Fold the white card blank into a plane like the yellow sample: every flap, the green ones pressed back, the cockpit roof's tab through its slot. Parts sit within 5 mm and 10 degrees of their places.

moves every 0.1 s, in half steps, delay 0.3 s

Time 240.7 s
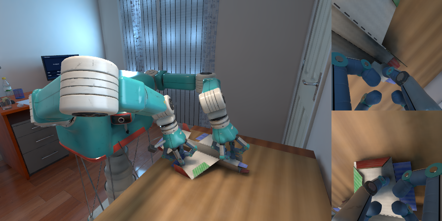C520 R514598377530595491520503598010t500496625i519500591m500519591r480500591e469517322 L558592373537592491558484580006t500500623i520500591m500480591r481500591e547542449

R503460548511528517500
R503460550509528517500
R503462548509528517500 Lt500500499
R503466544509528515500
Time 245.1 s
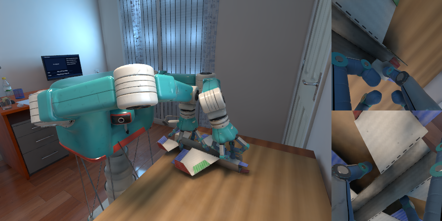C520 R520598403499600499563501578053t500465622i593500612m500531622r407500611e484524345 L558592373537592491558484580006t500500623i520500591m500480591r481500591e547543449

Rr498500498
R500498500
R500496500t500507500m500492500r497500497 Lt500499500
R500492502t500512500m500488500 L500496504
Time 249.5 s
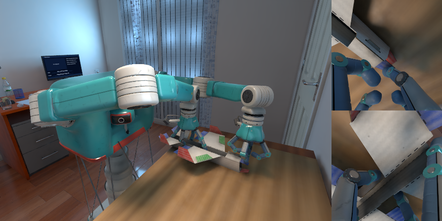C520 R521597404499600499562501578027t500479622i583500619m500519622r418500619e484524345 L568594368488598483561521577006t500500623i520500591m500480591r481500591e543547442

L487508509t500501500
L491504507
hold
L498498502
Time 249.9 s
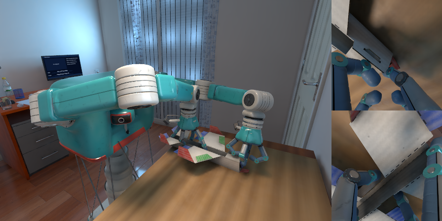C520 R521597404499600499562501578027t500479622i583500619m500519622r418500619e484524345 L567597370484597479560526576006t500500623i520500591m500480591r481500591e546551446

L498496500
L502494496
L506490494
L509486493502500498500
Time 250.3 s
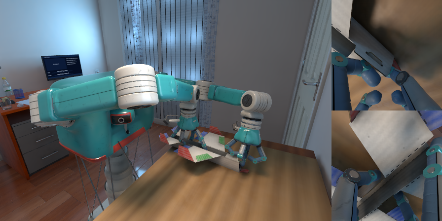C520 R521597404499600499562501578027t500480622i583500619m500519622r418500619e484524345 L566597370484597479560526576006t500500623i520500591m500480591r481500591e546551447

L509482491506500494500
L507474492509500493500
L502468494509500491500
L502478498506500494500
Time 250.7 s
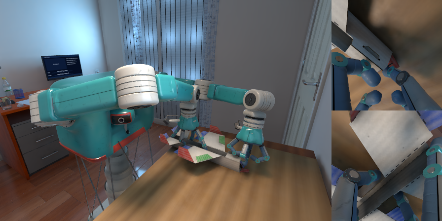C520 R521597404499600499562501578027t500479622i583500619m500519622r418500619e484524345 L569595368486597482560523576007t500500623i520500591m500480591r481500591e543548442

L500490500
hold
hold
R498496500500498498500i504500498m500497499 L483488517502500496500
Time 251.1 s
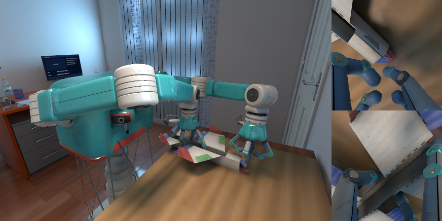C520 R521597404499600499562501578027t500479622i583500619m500519622r418500619e484524345 L569591368489598486561518577007t500500623i520500591m500480591r481500591e540544438

R496494498500496498500t500501500i501500499m500499500 L466480532504498494500e544500557
R498494500500496500500t500499500i499500500m500501500 L461486537504498496500e540500559
R498492502t500498500i498500501m500502500 L462500531
R498492500t500496500i501500500m500503500 L475510520
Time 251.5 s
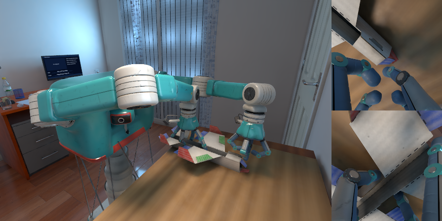C520 R521597404500600499561501579027t500479622i585500618m500520622r418500619e484524345 L566590371492599488561515578007t500500623i520500591m500480591r481500591e544545444

R500488500t500495500m500504500e498490502 L487510511
R498486502t500487501i506500496m500513501r493500496e498490502 L494510504
R498484502t500480501i508500494m500521501r490500493e498490502 L496508502
R498482500t500481501m500522501r489500492
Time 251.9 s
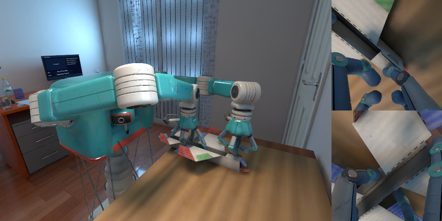C520 R521596404499600499561501580034t500475622i585500618m500522622r418500619e484523345 L561591375492599489561514578007t500500623i520500591m500480591r481500591e549547451

R500480500i506500495r492500493
R500482500t500494500i505500496r494500495 L498500500
R502484498
R506486494i503500498r498500499
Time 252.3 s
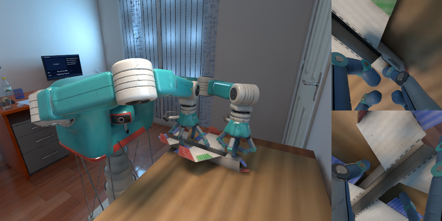C520 R521593404499600499561501580076t500455623i592500612m500544624r408500612e483521345 L560592375492599488561514578006t500500623i520500591m500480591r481500591e549547451

R509490493r499500499
R509494493
R509498493
Ri502500498 Lt500501501
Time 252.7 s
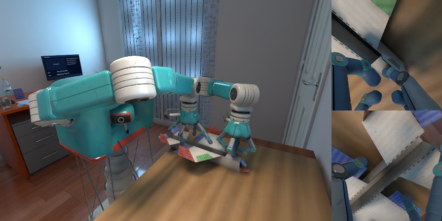C520 R522590403499600499561501580081t500452623i595500609m500547623r403500608e483520345 L560593375492599489561514578006t500499623i520500591m500480591r481500591e549547451

Rr498500498
R500498500r498500498
Rr498500498 Lt500502501
R498500500r498500498
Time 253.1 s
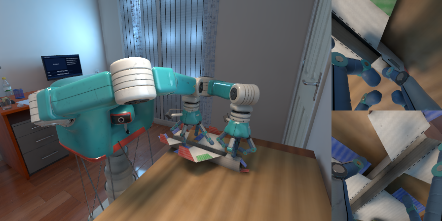C520 R524590402499600499561501580081t500452623i595500610m500547623r407500612e483520344 L560592375492599489561514578006t500499623i520500591m500480591r481500591e549547451

R494510500r496500496
R492520497500498500500
R494524498
R496520500
R496516502500500498500
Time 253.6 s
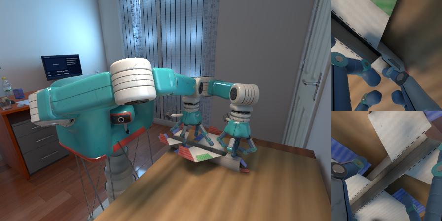C520 R523592402499600499560501580081t500452623i595500610m500547623r408500613e483522344 L560592375492599488561514578006t500499623i520500591m500480591r481500591e549547451

R498514500498500496500 Lt500502502
R502514498496500496500
R504514496494500494500m500501500 Lt500503502
R509516493492500493500
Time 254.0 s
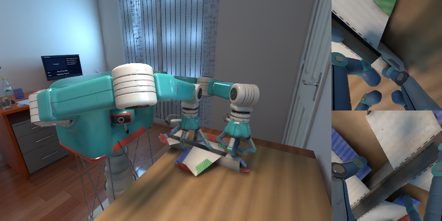C520 R523597401500600499560500580082t500452623i595500610m500547623r408500612e483524343 L560592375492599488561514578006t500499623i520500591m500480591r481500591e549547451

R511514489493500491500e502498506
R513512489493500491500e499490508 Lt500504501
R513508489493500489500e500492506
R513502489493500489500
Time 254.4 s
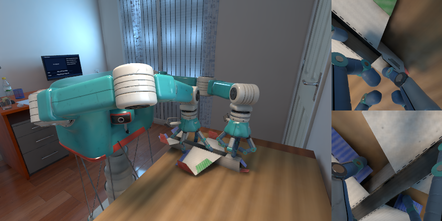C520 R524599400505600495560501580083t500452623i595500610m500548623r408500612e484523345 L560592375492599488561514578006t500499623i520500591m500480591r481500591e549547451

R511500491493500491500
R506498494m500499500
hold
hold
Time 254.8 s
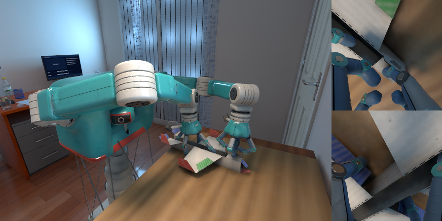C520 R526601398512599490560501580083t500452623i595500610m500548623r408500612e484522346 L560592375492599488561514578007t500500623i520500591m500480591r481500591e549547451

Lt500502502
hold
Rm500499500
R500498500t500501499
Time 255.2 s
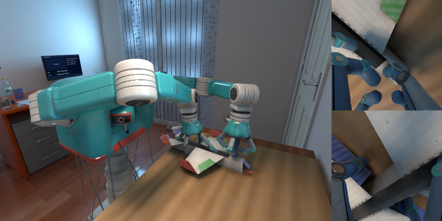C520 R527601398513599489560501580083t500452623i595500610m500548623r408500612e484522346 L560592375492599488561514578007t500501623i520500591m500480591r481500591e549547451

hold
hold
Lt500503501
Rm500499500
hold
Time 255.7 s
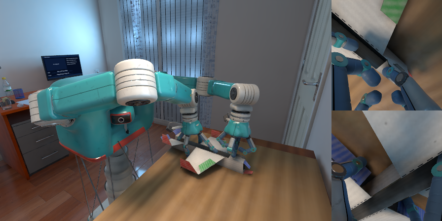C520 R527601398513599489560501580082t500452622i595500610m500548623r408500612e484522346 L560592375492599488561514578006t500500623i520500591m500480591r481500591e549547451

Rt500501501
hold
R498498502
R492494505504500504500
R485490511509500511500
R483484513509500511500m500499500
R483480513507500509500
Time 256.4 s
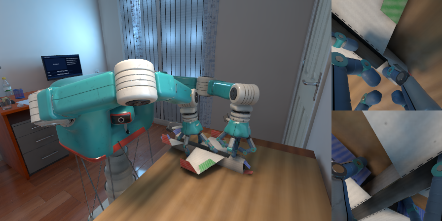C520 R527601398512599489560501580082t500453623i595500610m500548623r408500612e484522346 L560592375492599488561514578007t500500623i520500591m500480591r481500591e549547451

R485474511505500508500t500499500m500501500
R487470509505500508500
R487466511506500506500m500501500
R487466509506500506500
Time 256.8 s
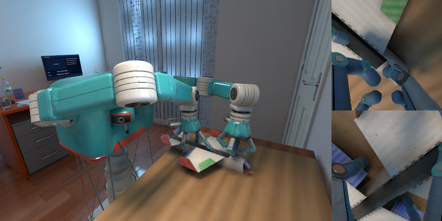C520 R523598401505600496560500580081t500453623i595500610m500547623r408500612e483522344 L560592375492599488561514578007t500500623i520500591m500480591r481500591e549547451

R492476505 Lt500502502
hold
R498496502
hold
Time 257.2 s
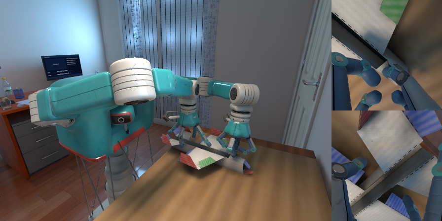C520 R521591402500600500560500580082t500453623i595500610m500548623r408500612e482520343 L560592375492599488561514578007t500500623i520500591m500480591r481500591e549547451

hold
Lt500503501
R504500496 Lt500504501
R511502489 L498506500
R515506485 Lt500503501
R517512485
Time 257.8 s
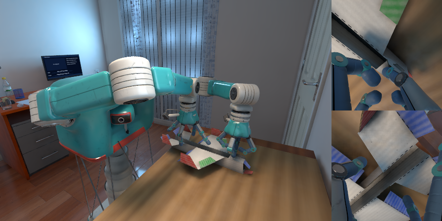C520 R521591403500600500560501580082t500453623i595500610m500548623r408500612e482520343 L560592375492599488561514578006t500500623i520500591m500480591r481500591e549547451

R513516489e504508502 Lt500503502
R506518496
R500516500
R500518500498500498500
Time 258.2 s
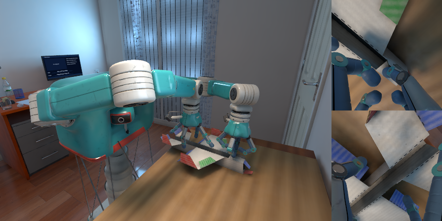C520 R524593400500600500560501580082t500453623i595500610m500548623r408500612e483522343 L560593375492599488561514578006t500500623i520500591m500480591r481500591e549547451

R502514498496500496500
R504512496494500494500
R506510494495500492500 Lt500504503
R509508493495500492500
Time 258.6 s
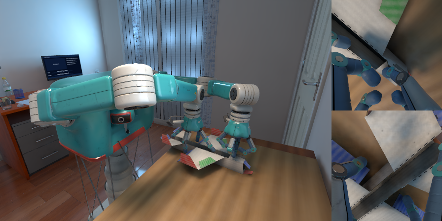C520 R525597399501600499560501580082t500453623i595500610m500548623r408500612e483524343 L560593375492599488561514578006t500499623i520500591m500480591r481500591e549547451

R509506491495500492500
R511504491493500491500 L498506500t500505502
R513502491493500489500
R513500491493500491500
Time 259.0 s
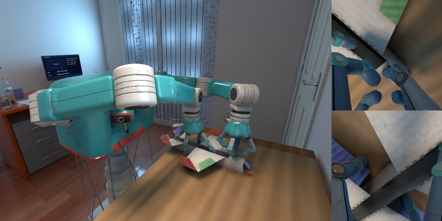C520 R527600398506600495560501580082t500453623i595500610m500548623r408500612e484524344 L560592375492599488561514578005t500499623i520500591m500480591r481500591e549547451

R509498493494500494500 Lt500505503
R504498496
Lt500506503
Rt500499499m500499500
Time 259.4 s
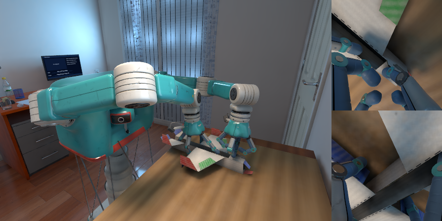C520 R529601396512599490560501580082t500453623i595500610m500548623r408500612e484523345 L560593375492599488561514578006t500499623i520500591m500480591r481500591e549547451

hold
hold
hold
R494494504506502506500
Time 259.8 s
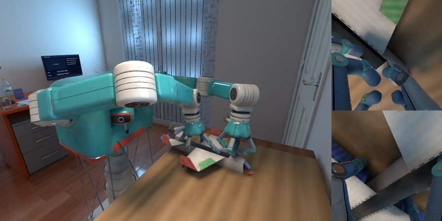C520 R529601396513599489559501580082t500452623i595500610m500548623r408500612e484523345 L560593375492599488561514578006t500499623i520500591m500480591r481500591e549547451

R487492509509502511500
R485486513509500511500t500500501 Lt500506504
R485480513507500511500
R485474511505500508500t500501501
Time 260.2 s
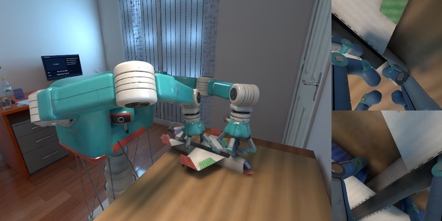C520 R528600397510599491560501580083t500452622i595500610m500547623r408500612e484523344 L560593375492599488561514578006t500500623i520500591m500480591r481500591e549547451

R485470509505500508500e494484498 L498506502t500507503
R487466509506500506500m500501500
R487464511506500506500
R481470517504500504500
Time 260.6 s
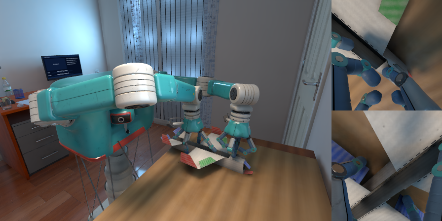C520 R525596399504600496560501580082t500452623i595500610m500547623r408500612e483522344 L560592375492599488561514578005t500499623i520500591m500480591r481500591e549547451

R475480520 Lt500507504
R468490522
R466496524
R472500522 Lt500508504
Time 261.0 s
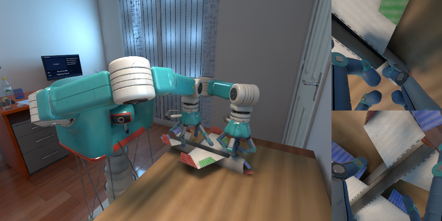C520 R522590402500600500560500580082t500452624i595500610m500548623r408500612e482519344 L560593375492599488561514578006t500500623i520500591m500480591r481500591e549547451

R481504517
hold
hold
hold
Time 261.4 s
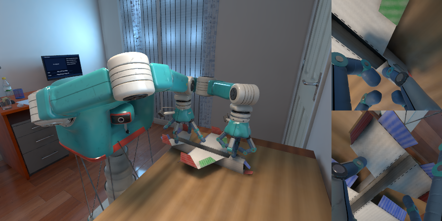C520 R515590406500600499560501580082t500452624i595500610m500548623r408500612e482518345 L560593375492599488561514578006t500499623i520500591m500480591r481500591e549547451

R498506500
R496512500
R496516502
R498518502
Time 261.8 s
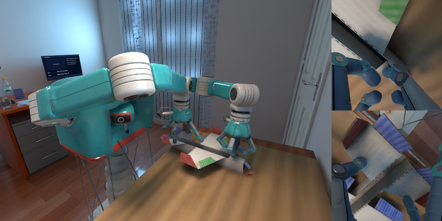C520 R515591407500600500560501580082t500452624i595500610m500548623r408500612e482518345 L560592375492599488561514578006t500500623i520500591m500480591r481500591e549547451

R500518500 Lt500508503
R500516500e502504502
R498508500
Lt500508504
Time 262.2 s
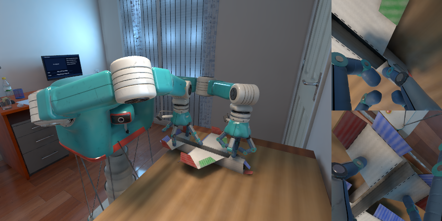C520 R514595407500600500560501580082t500452624i595500610m500548623r408500612e483521345 L560593375492599488561514578006t500500623i520500591m500480591r481500591e549547451

hold
R500496500
R500490500
R500482500 Lt500507504
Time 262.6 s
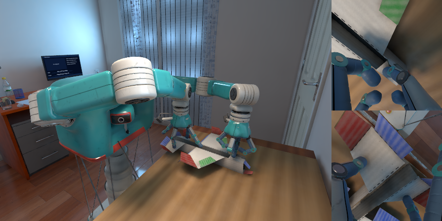C520 R514596407500600500560501580082t500452624i595500610m500548623r408500612e483520345 L560593375492599488561514578007t500501623i520500591m500480591r481500591e549547451

R500478500
R500476502
R500478502
R500482502
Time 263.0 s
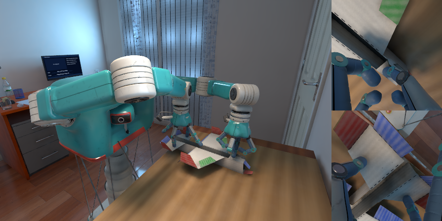C520 R514593407500600500560501580082t500452624i595500610m500548623r408500612e483519345 L560593375492599488561514578007t500500623i520500591m500480591r481500591e549547451

R498488500
hold
hold
hold
